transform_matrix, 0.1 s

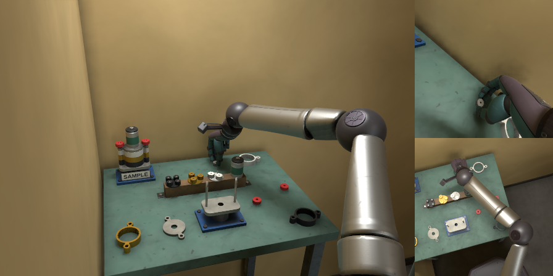R 740 -87 22, 0 0 -100, 100 -9 0, 19, tips 15 30 124, 24 64 126, 6 64 126, -10 41 66, -22 40 59. Base. Camera -135 406 585, 80 -42 -43, -45 -89 2
matrix: 0.091 0.996 0.000 0.740 0.996 -0.091 -0.001 -0.087 -0.001 0.000 -1.000 0.022; gripper: 0.019; thumb: 0.015 0.030 0.124; index: 0.024 0.064 0.126; middle: 0.006 0.064 0.126; ring: -0.010 0.041 0.066; little: -0.022 0.040 0.059
base: 0.000 0.000 0.000

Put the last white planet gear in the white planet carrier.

matrix: 0.091 0.996 0.000 0.741 0.996 -0.091 -0.002 -0.087 -0.002 0.000 -1.000 0.016; gripper: 0.020; thumb: 0.014 0.030 0.124; middle: 0.007 0.064 0.125; little: -0.021 0.040 0.059
